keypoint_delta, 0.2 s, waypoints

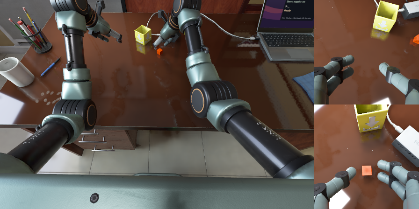R 17 455 599, -33 88 34, 71 0 70, 36, tips 0 -26 145, 12 27 146, -12 27 146. L -189 403 569, 21 84 50, 92 0 -39, 43, tips 0 30 145, 12 -29 147, -12 -30 147. Camera 1259, 0 86 51, 100 0 0

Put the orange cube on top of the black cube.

R500516501507500509491500492t500510497i500492498m500492498 L500500500504500498496500502t500500501i500500500m500500500
